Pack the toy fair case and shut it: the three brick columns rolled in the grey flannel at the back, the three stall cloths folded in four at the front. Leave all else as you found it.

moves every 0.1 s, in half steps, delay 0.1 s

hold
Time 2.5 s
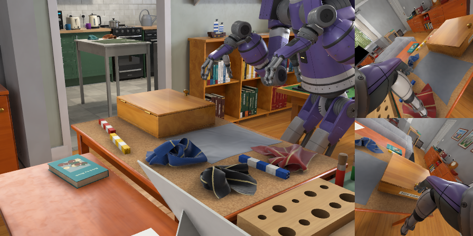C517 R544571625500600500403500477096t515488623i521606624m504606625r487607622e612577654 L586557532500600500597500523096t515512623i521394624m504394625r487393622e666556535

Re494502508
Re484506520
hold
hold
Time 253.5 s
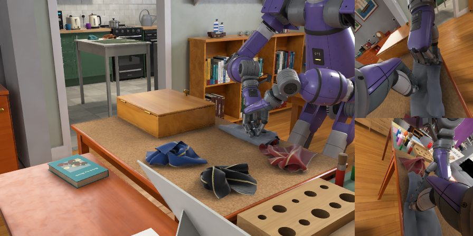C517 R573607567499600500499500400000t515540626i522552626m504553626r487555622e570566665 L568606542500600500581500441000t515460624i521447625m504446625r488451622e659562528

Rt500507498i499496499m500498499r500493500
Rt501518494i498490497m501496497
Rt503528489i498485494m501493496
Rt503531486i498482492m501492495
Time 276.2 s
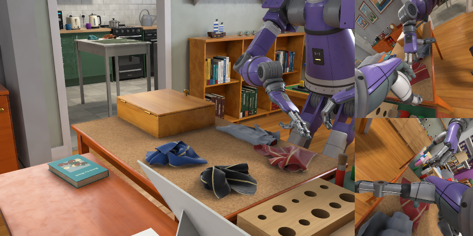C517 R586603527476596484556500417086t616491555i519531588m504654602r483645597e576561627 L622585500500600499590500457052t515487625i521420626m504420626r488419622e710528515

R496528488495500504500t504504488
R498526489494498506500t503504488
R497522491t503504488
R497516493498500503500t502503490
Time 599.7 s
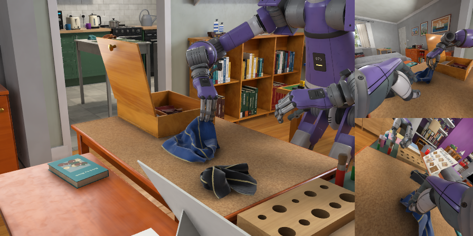C517 R528587536500600496516496401000t514537625i521549625m503549625r487547622e538544633 L580577500464577553593532516024t515473624i521434625m504434625r487434621e690559496

R512446489494514498500
R512448489493516500500
R511448491492518502500e494486508
R513450492490522500500
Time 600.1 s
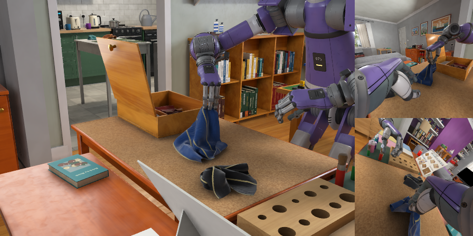C517 R530576534500600491505491401000t515537625i521549625m503549625r487547622e537542634 L580577500464577553593532516024t515473624i521434625m504434625r487434621e690559496

R512448493490524500500
R512450493490524500500
R512450493490524500500
R513450495490526500500
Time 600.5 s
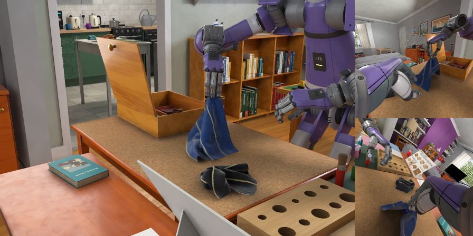C517 R532566532497599484488484402000t515537625i521549625m503549625r487547622e537541635 L580577500464577553593532516024t515473624i521434625m504434625r487434621e690559496

R513452495490526500500
R512450493489526502500
R510454492491526503500
R510456492493526503500
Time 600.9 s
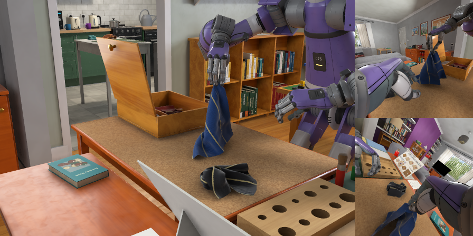C517 R535555530493597477470476407000t515537625i521549625m503548625r487547622e537542633 L580577500464577553593532516024t515473624i521434625m504434625r487434621e690559496

R510462492493526503500
R509464494493526503500
R506466495496526502500
R506466492496526502500
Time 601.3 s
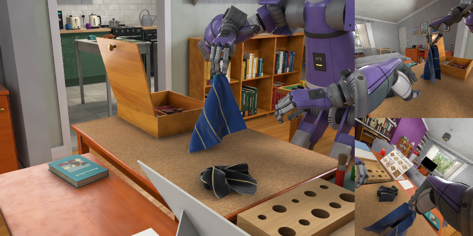C517 R536548529487596475454471416000t515538625i521549625m503548625r487547622e536542626 L580577500464577553593532516024t515473624i521434625m504434625r487434621e690559496

R506468492495526504500
R507470493497528505500
R507468493498528503500e495486451
R506472495496524502500e496484456
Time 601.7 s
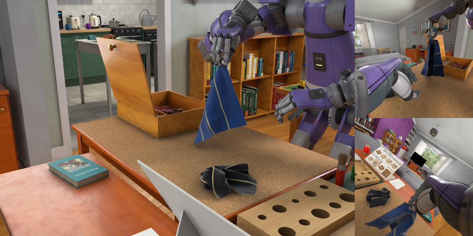C517 R537541527479595475440468427000t515538625i521549625m503548625r487547622e535540617 L580577500464577553593532516024t515473624i521434625m504434625r487434621e690559496

R503478495496518502500
R502488497499510502500
hold
hold
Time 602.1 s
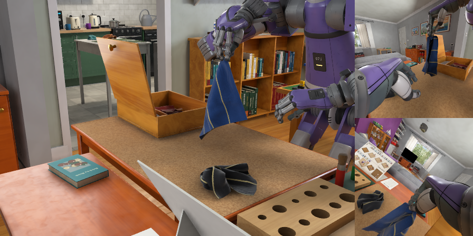C517 R538537527476594476432466435000t515538625i521549625m503548625r487547622e535539612 L580577500464577553593532516024t515473624i521434625m504434625r487434621e690559496

R500500500500500500500
hold
hold
hold
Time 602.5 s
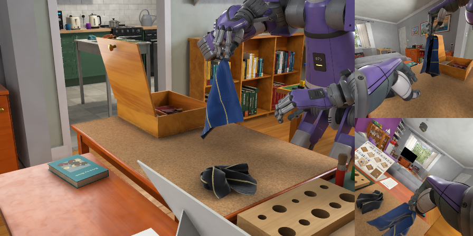C517 R538537527476594476432466435000t515538625i521549625m503548625r487547622e535539612 L580577500464577553593532516024t515473624i521434625m504434625r487434621e690559496

hold
hold
hold
hold
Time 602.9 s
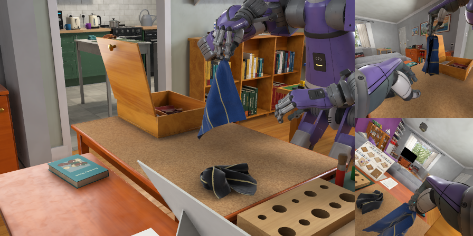C517 R538537527476594476432466435000t515538625i521549625m503548625r487547622e535539612 L580577500464577553593532516024t515473624i521434625m504434625r487434621e690559496

hold
hold
hold
hold
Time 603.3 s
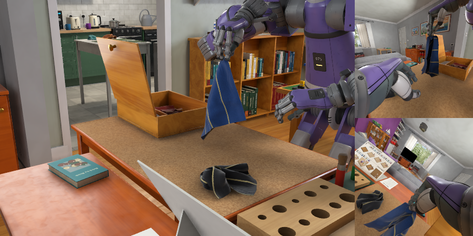C517 R538537527476594476432466435000t515538625i521549625m503548625r487547622e535539612 L580577500464577553593532516024t515473624i521434625m504434625r487434621e690559496

hold
hold
hold
hold
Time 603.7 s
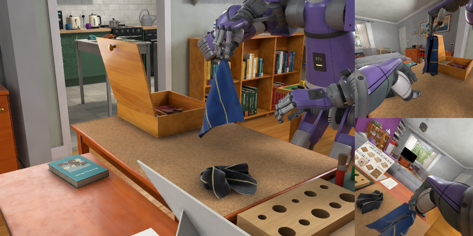C517 R538537527476594476432466435000t515538625i521549625m503548625r487547622e535539612 L580577500464577553593532516024t515473624i521434625m504434625r487434621e690559496

hold
hold
hold
hold
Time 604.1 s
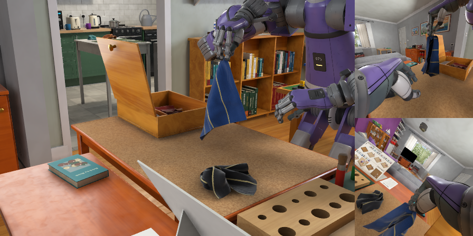C517 R538537527476594476432466435000t515538625i521549625m503548625r487547622e535539612 L580577500464577553593532516024t515473624i521434625m504434625r487434621e690559496

hold
hold
hold
hold
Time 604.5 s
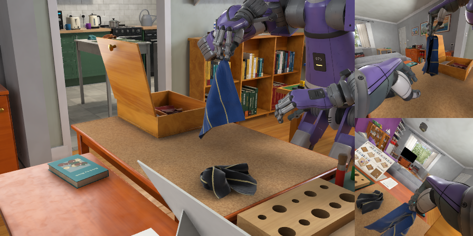C517 R538537527476594476432466435000t515538625i521549625m503548625r487547622e535539612 L580577500464577553593532516024t515473624i521434625m504434625r487434621e690559496

hold
hold
hold
hold
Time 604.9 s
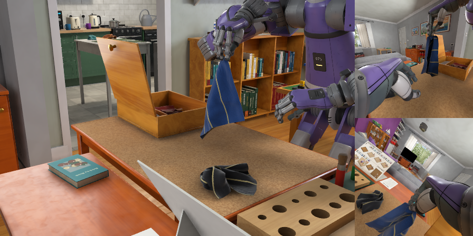C517 R538537527476594476432466435000t515538625i521549625m503548625r487547622e535539612 L580577500464577553593532516024t515473624i521434625m504434625r487434621e690559496

hold
hold
hold
hold
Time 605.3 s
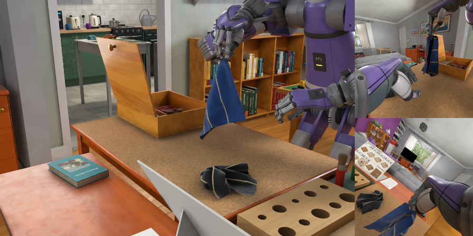C517 R538537527476594476432466435000t515538625i521549625m503548625r487547622e535539612 L580577500464577553593532516024t515473624i521434625m504434625r487434621e690559496

hold
hold
hold
R499498502 L495500504506496499500t500501500i500498500m500499500r500498500
R495496504 L490498508511492498500
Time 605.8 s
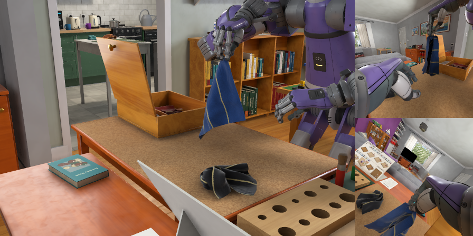C517 R538537527476594476432466435000t515538625i521549625m503548625r487547622e535539612 L579577500464577553593532517024t515473624i521434625m504434625r487434621e690559496

R493494507 L483496510518490495500
R493492507 L478496511521488495500
R492490509 L477496513523484494500
R492490509 L475496515523484494500
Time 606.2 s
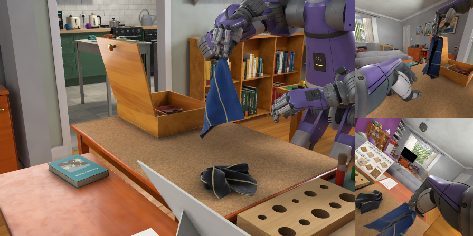C517 R536535528476594476433466435000t515538625i521549625m503548625r487547622e535538613 L576576503462570560592526528026t515474624i521432625m504433625r487432621e687562497

R492490509 L475494515522484496500
R492492509 L477494516522484496500
R489490509 L477494516523484494500
R490490508 L478496514523486494500
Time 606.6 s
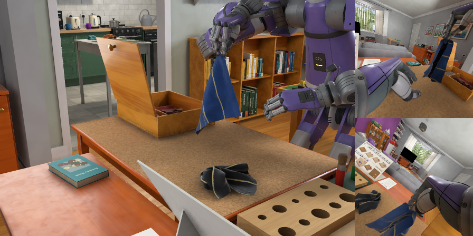C517 R535533530476594476432466435000t515538625i521549625m503548625r487547622e534537615 L571575506457561566589517542026t515474624i521432625m504433625r487432621e684565499

R492492509 L479498513523486499500
R493494507 L479500513523486501500
R494494505 L483502510522486507500
R494494505 L484504509519486511500
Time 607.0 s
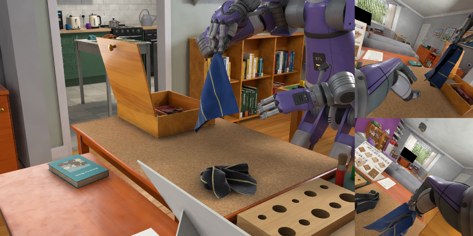C517 R533532531476594476432466435000t515538625i521549625m503548625r487547622e533536616 L566574509451550571584508553026t515474624i521432625m504433625r487432621e682569504

R495494504 L487506505520486513500
R497494505 L487508505520486513500
R497496505 L488510507522486515500
R497496505 L488508507520488516500
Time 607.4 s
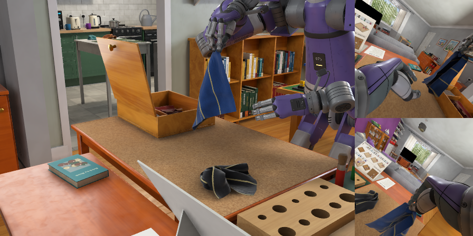C517 R532531532476594476432466435000t515538625i521549625m503548625r487547622e533535617 L563574510440535572578508562026t515474624i521432625m504433625r487432621e681574513

R495496504 L487508505520486516500
R495496504 L486506507519486515500
R495496504 L487508508519486515500
R495494504 L487508508520488516500
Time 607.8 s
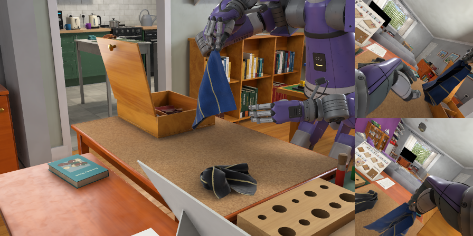C517 R531530533476594476432466435000t515538625i521549625m503548625r487547622e533535618 L560575511430517569571507570026t515474624i521432625m504433625r487432621e680578522

R495494504 L486508507520488516500
R497496505 L486506507522486515500
R497496505 L486506507520486513500
R498496503 L487506508519488515500e475512558
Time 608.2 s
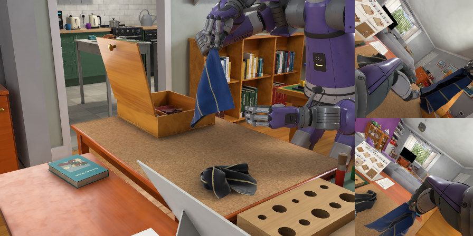C517 R530529534476594476432466435000t515538625i521549625m503548625r487547622e533534619 L556576513423499563563503577026t515474624i521432625m504433625r487432621e676581533

R496496502 L488506507515490513500e479508546
L492506504512492508500e486504532
L496502502507496504500e493502517
hold
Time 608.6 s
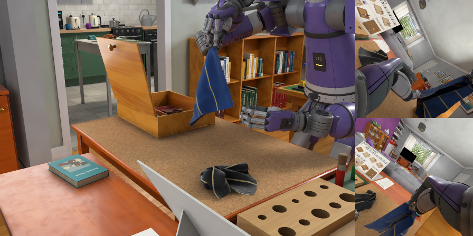C517 R529528535476594476432466435000t515538625i521549625m503548625r487547622e532534619 L554577514419487557558500582026t515474624i521432625m504433625r487432621e672582541

R500500500 L500500500
hold
hold
hold
